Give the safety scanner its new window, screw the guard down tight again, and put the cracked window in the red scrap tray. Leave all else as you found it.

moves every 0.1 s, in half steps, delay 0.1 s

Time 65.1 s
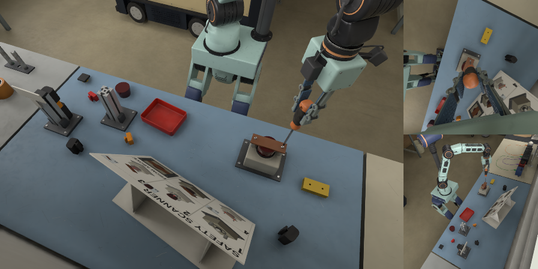C557 R560618343500600500516500401031e531536426

R497500500500602500500
R500504500500564500500
R500510500
R500514500
R500514500500500500500
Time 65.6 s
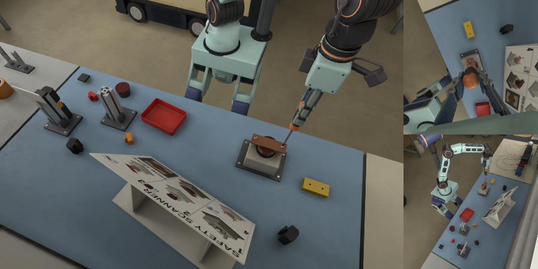C557 R560619343500600500459500409031e533536426

hold
hold
R500504500500454500500
R500504500500410500500
R504504499501394502500
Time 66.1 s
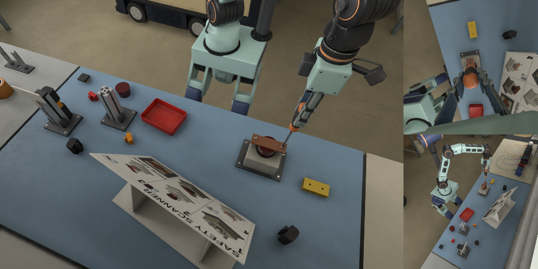C557 R560620343500600500480500402031e533536426

R503504500501390502500
R500504503500390500500
R500504503500390500500
R501504502501388502500
R501504502501392502500
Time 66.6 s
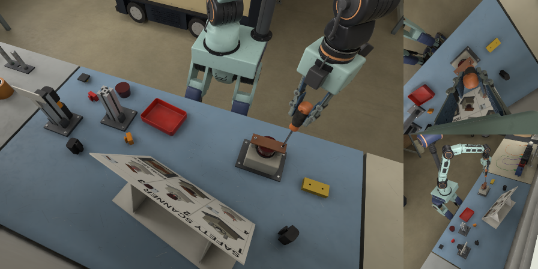C557 R561620344500600499572499431031e530536426

R498504504500390500500
R497504505500390500500
R498504501501390502500e498502497
R500504500502390503500
R500504500502392503500
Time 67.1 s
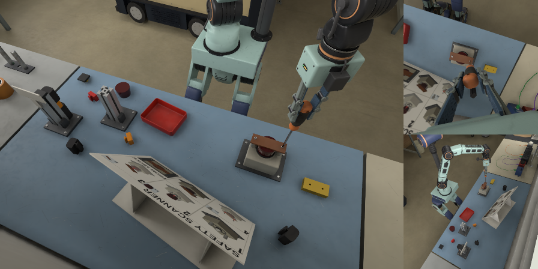C557 R561620344501600499597499526031e528536426

R496504501501390502500
R494504502500390500500
R497504500501390502500
R498504501500390503500
R497504500500390503500
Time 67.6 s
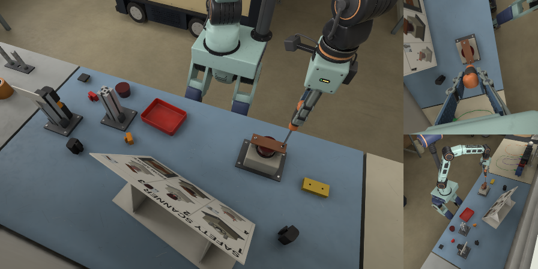C557 R560620344500600500529500596031e525536424

R494504499500388500500
R496504498501392502500
R499504498500390503500
R499504498500390503500
R495504497500392500500
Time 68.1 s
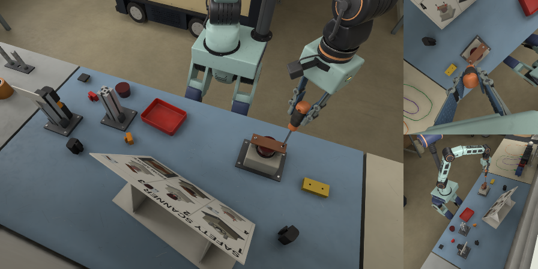C557 R560620344500600500434500575031e522537423

R496502498500398500500
R496492498500436500500
R503482500500484503500
R498484501500542500500
R501494502500584500500
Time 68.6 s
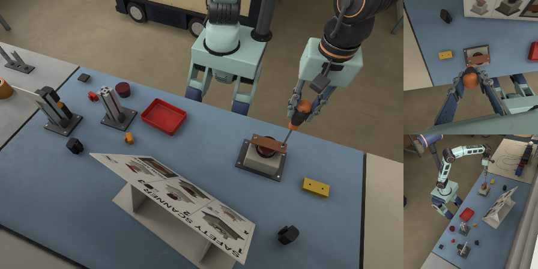C557 R560618344500600500405500532031e519537422

R501498502500602500500
R501500502500608500500
R501500502500608500500
R502500503500608500500
R504500502500606500500
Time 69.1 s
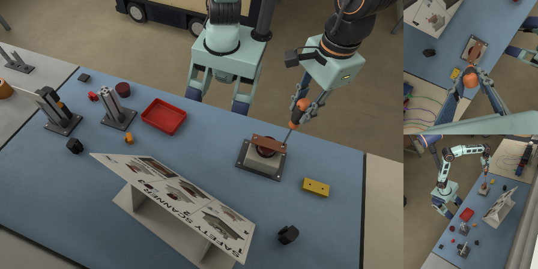C557 R560618344500600500473500596031e522537423

R503498500500608500500
R502498499500608500500
R501500502499608498500
R501500502499608498500
R503498498500608500500
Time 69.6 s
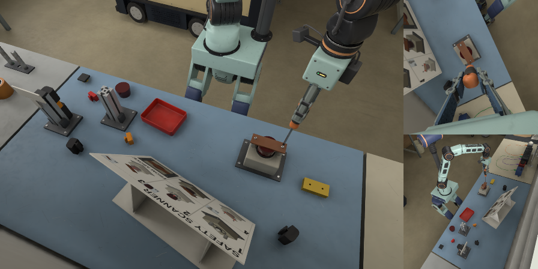C557 R560618345500600500568500574031e525536425

R501500494502608499500
R500502497500606500500
R500500500500606500500
R500498500499608498500
R499500498499610498500
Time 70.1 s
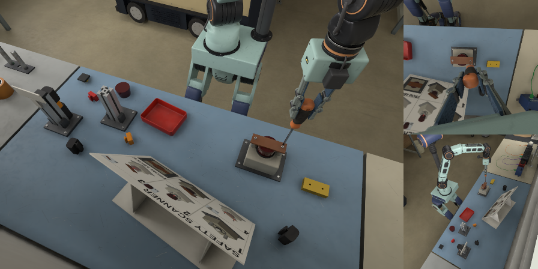C557 R561618344500600500598500481031e528536425

R500500497500606500500
R502500499500606500500
R500500497500608500500
R498498497500608500500
R499498498500608500500
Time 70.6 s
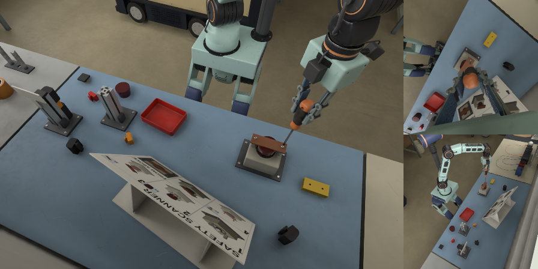C557 R561618343500600500535500407031e531536426

R497500502499608498500
R494500502499602498500
R497504500500562500500
R502512499
R502514499500504500500
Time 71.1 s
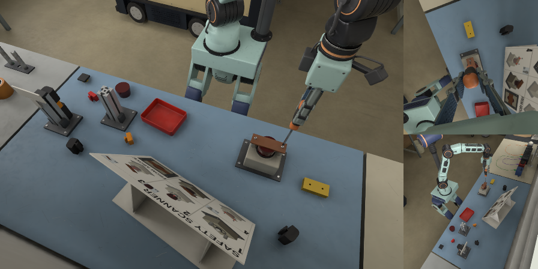C557 R560618343500600500459500409031e533536427

R500512500
hold
R498504501
hold
R500504500
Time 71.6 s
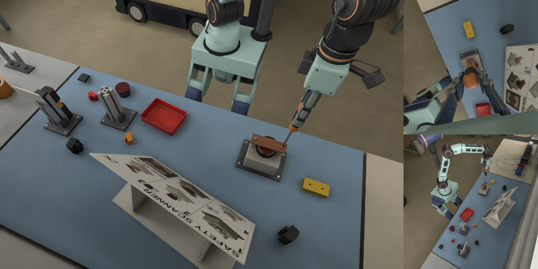C557 R560620343501600500458500409031e533536426

R502504499501492502500
R502504499501454502500
R500504500500414500500
R500504500500396500500
R500504500500390500500
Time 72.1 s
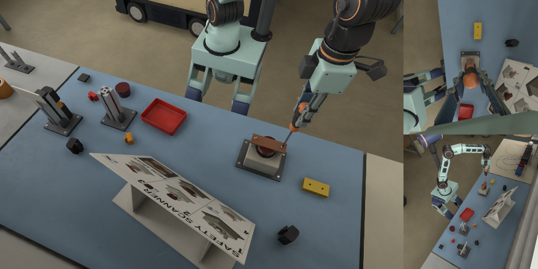C557 R560620343501600500500500400031e532537426

R504504502500390503500
R501504504498390501500
R500504503500392500500
R499504498503390500500
R498504501501390502500
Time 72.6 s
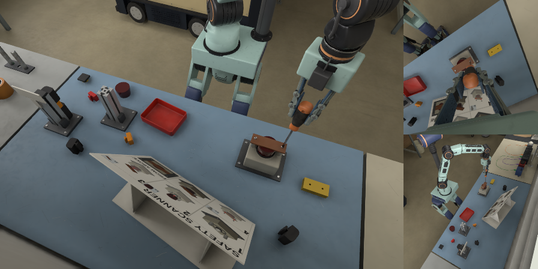C557 R561620344501600499585499447031e529536426

R500504500501392502500
R498504507498390501500
R498504501501392502500
R498504501501390502500
R496504501501390502500
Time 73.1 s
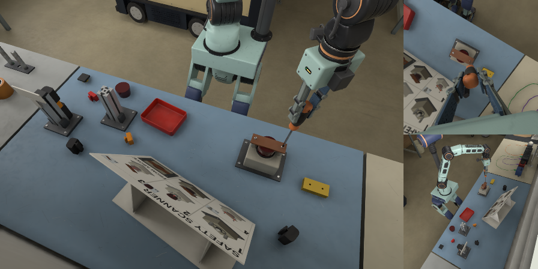C557 R561620344500600499590500545031e526536425

R494504502500390500500
R498504501500390503500
R497504500500390503500
R496504498501390502500e496500495
R496504498501392502500
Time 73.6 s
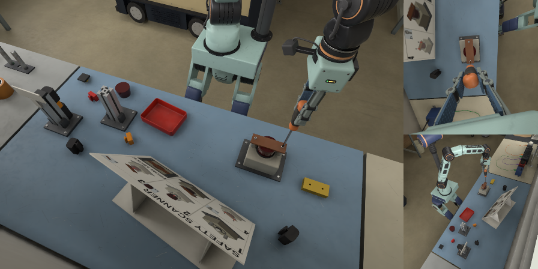C557 R560620344501600500509500600031e523536424

R499504498500390503500
R496506501498392501500
R495506497500390500500
R499506498500390503500
R500504497500398503500
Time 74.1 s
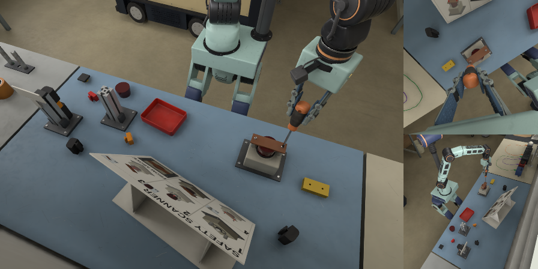C557 R559620344501600500420501560031e521537422

R496494498500434500500
R497484500500482500500
R498484501500542500500
R502492503500586500500
R502498503500604500500
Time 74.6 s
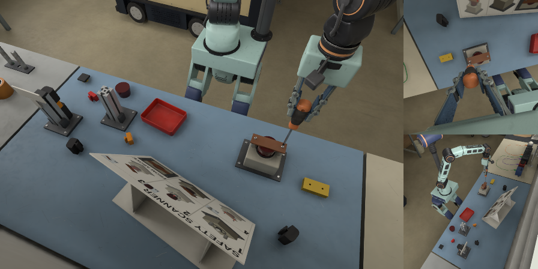C557 R559618344500600500412501547031e520537422

R501500502500608500500
R501500502500608500500
R502500503500608500500
R504498502500606500500
R500498497502608499500
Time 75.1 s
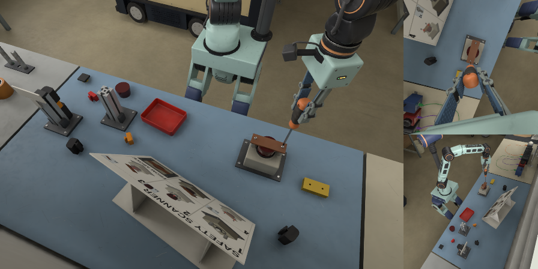C557 R560618345500600500492500600031e523536424

R500500497502610499500
R503500500500606500500
R503500500500606500500
R502500499500608500500
R500500497500610500500
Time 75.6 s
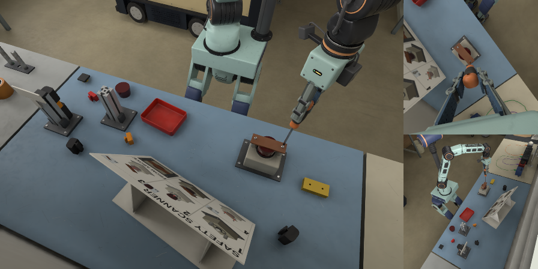C557 R560618344500600500581500558031e526536424

R502498499500608500500
R500498500499608498500
R500500500499608498500
R500500497500608500500
R500500497500608500500
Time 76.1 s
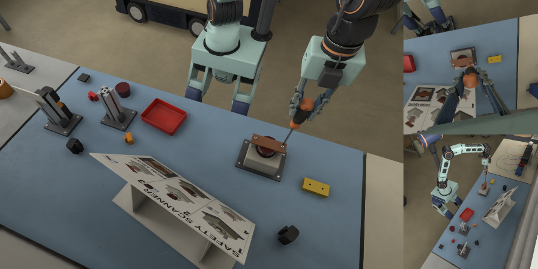C557 R561618344500600500592500462031e529536426

R502500499500608500500
R500500500500608500500
R499500498500608500500
R498500497500608500500
R499498498500608500500
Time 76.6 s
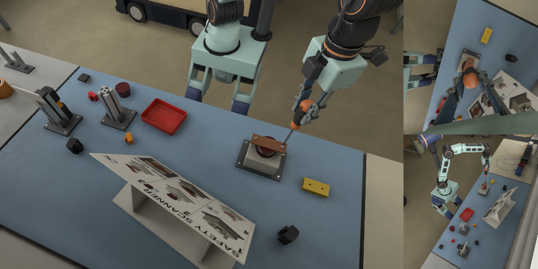C557 R560618343500600500516500401031e531536426

R497500500500600500500
R497506500500562500500
R497512502499522498500
R498514501
R500510500500500500500
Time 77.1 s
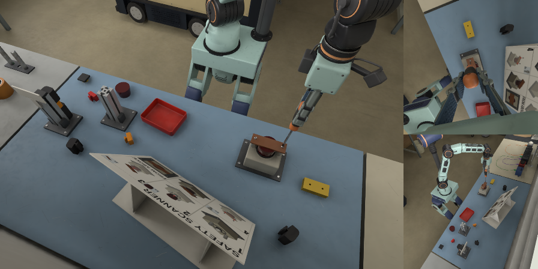C557 R560620343500600500458500409031e533536426

hold
R500504500
hold
hold
R503504500500454503500
R504504502500410503500
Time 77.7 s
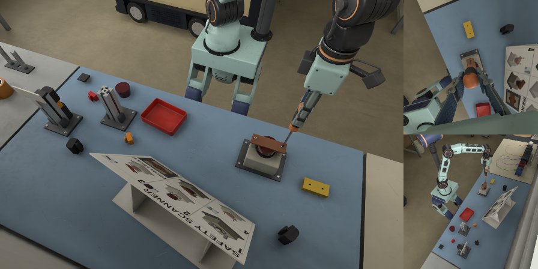C557 R560620343500600500462500407031e533536426

R500504500500392500500
R497504500502392499500
R503504500501392502500
R502504503500390503500
R501506502501388502500
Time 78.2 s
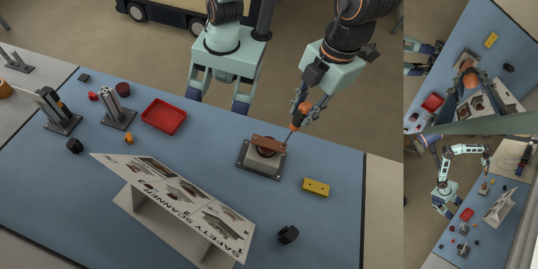C557 R561620344500600500557500418031e531536425

R496506501502390499500
R500506503501392502500
R501506502501390502500
R498506501501388502500
R497506502501390502500
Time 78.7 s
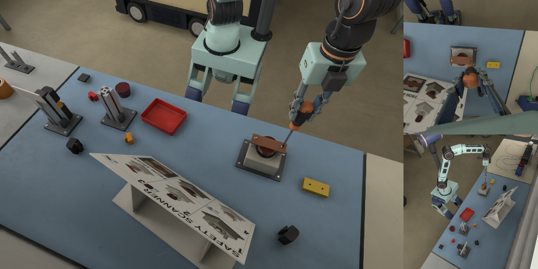C557 R561620344500600500600500505031e528536425

R498506501501390502500
R496506501501390502500
R496506501501390502500
R498506504500390503500
R497506502500390503500
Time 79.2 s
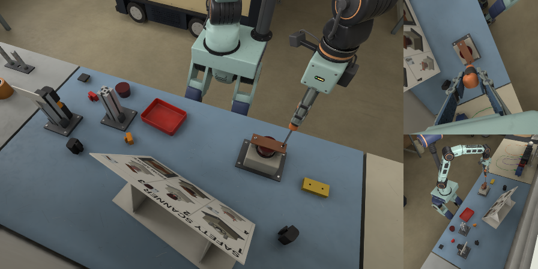C557 R560620344501600499548500588031e524536424

R494506499501390502500
R494506499501388502500
R497506500500388503500
R496506498500390503500
R496506495501392502500
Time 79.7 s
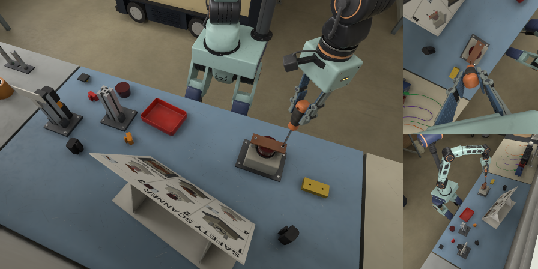C557 R560620345501600499450501587031e521536423

R496506495501392502500
R500504497500398503500
R502494499500434503500
R497484500500482500500
R498484501500540500500
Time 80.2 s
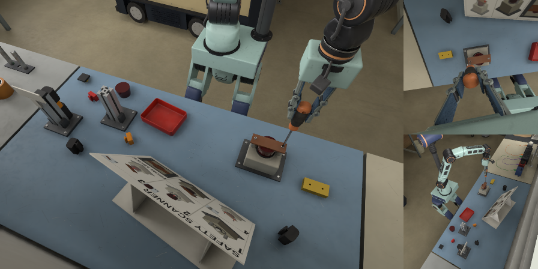C557 R560619344500600500403500526031e518537421

R500492503500586500500
R504498502500604500500
R501500502500606500500
R501500502500608500500
R503500500500608500500
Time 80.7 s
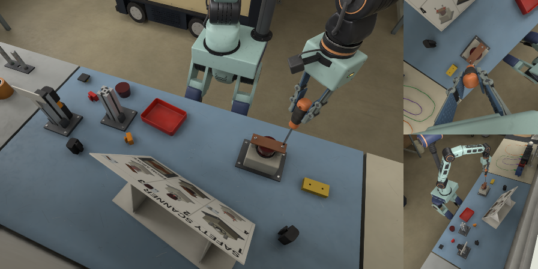C557 R560618344500600500454500589031e521537423

R501498502499608498500
R501498502499608498500
R503500500500608500500
R502500499502606499500
R500500497502606499500
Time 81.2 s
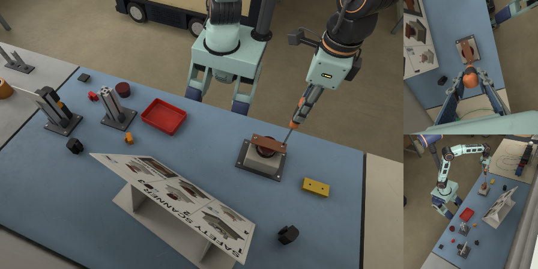C557 R560618344500600500552500586031e524536424

R502498499500606500500
R503500500500608500500
R502500499500608500500
R500500500499608498500
R500500500499608498500
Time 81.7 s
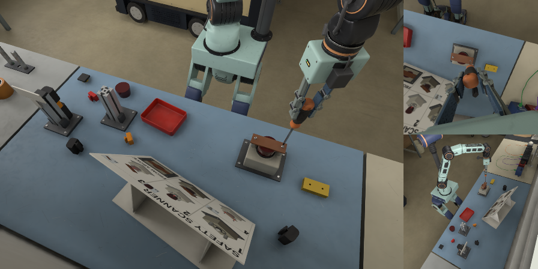C557 R561617344500600500600500502031e527536425

R500500497500608500500
R500500497500608500500
R500500497500606500500
R499498498500608500500
R499500498500608500500
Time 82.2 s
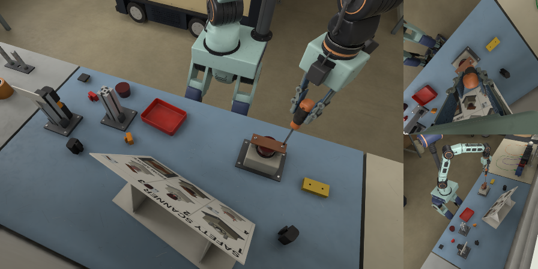C557 R561617344500600500554500416031e530536425

R499500498500608500500
R499500498500608500500
R496500501499600498500
R497506500500562500500
R498510501500522500500
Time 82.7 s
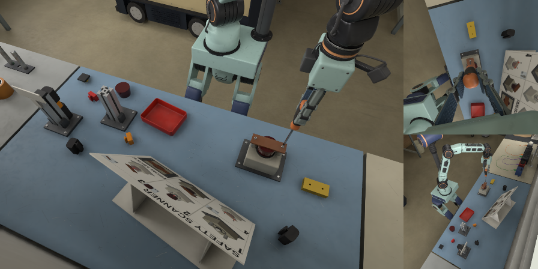C557 R560618343500600500462500407031e532536426

R502514499
R500512500
hold
hold
R502506499501456502500
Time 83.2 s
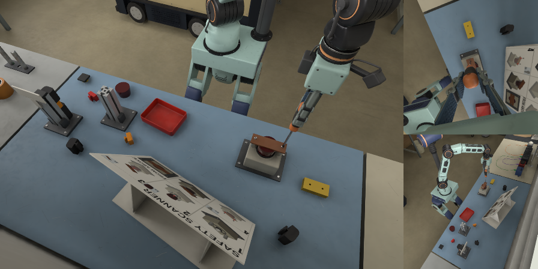C557 R560620343500600500459500409031e532536426

R502506499501410502500
R500506500500392500500
R500506503500390500500
R501506504498390501500
R502506503500390503500
